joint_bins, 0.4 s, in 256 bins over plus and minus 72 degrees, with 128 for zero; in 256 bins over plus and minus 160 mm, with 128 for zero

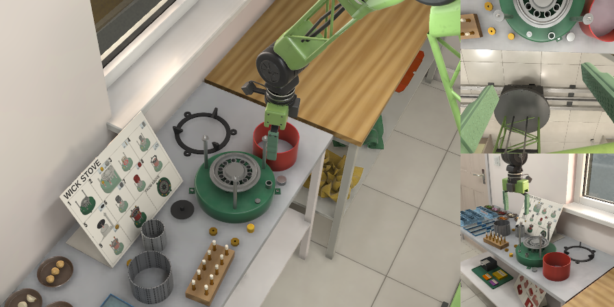R joints 9 27 121 0 31 -26, 689 -104 292, 0 0 -100, 29 -96 0, 104. Torso joints 609. Base. Camera 246 867 1445, 33 -57 -75, -86 -51 0

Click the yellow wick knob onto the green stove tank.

128 128 130 128 126 125 255 128 128 128 128
